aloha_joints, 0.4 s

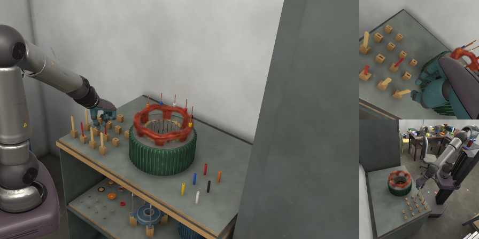R joints -30 4 9 127 -33 16 43, 383 246 147, 0 0 -100, 90 43 0, 4, tips 15 33 124, 16 60 126, 6 44 75, -10 40 66, -21 39 59. Torso joints 638. Base. Camera 18 -918 951, 43 72 -54, 88 -47 7
[-0.521, 0.071, 0.160, 2.209, -0.578, 0.271, 0.743, 0.04, 0.015, 0.033, 0.124, 0.016, 0.060, 0.126, 0.006, 0.044, 0.075, -0.010, 0.040, 0.066, -0.021, 0.039, 0.059, 0.638, 0.000, 0.000, 0.000]

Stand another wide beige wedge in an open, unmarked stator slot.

[-0.546, 0.089, 0.143, 2.219, -0.662, 0.258, 0.843, 0.04, 0.015, 0.033, 0.124, 0.016, 0.061, 0.126, 0.006, 0.044, 0.075, -0.010, 0.040, 0.066, -0.021, 0.039, 0.059, 0.638, 0.000, 0.000, 0.000]
